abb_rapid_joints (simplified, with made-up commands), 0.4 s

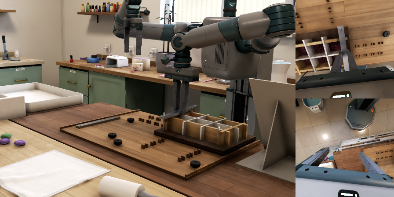R joints 91 46 -60 123 -72 115 -98, 467 -232 273, 0 0 -100, 0 100 0, 128. L joints 110 55 -117 120 -85 75 81, 512 300 96, -1 -1 -100, 33 -94 0, 21. Torso joints 705. Base. Camera 1249 1431 425, -46 -87 -21, -89 46 3
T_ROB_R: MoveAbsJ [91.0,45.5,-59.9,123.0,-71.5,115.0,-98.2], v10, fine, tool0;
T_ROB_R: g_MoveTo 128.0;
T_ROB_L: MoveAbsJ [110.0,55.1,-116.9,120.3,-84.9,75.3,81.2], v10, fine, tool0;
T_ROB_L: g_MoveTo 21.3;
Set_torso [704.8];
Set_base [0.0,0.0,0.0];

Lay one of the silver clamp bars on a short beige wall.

T_ROB_R: MoveAbsJ [91.0,45.5,-59.9,123.0,-71.4,115.0,-98.2], v10, fine, tool0;
T_ROB_L: MoveAbsJ [111.1,55.5,-116.7,122.5,-86.9,75.7,83.5], v30, fine, tool0;
T_ROB_L: g_MoveTo 0.2;
Set_base [0.0,-0.1,0.0];
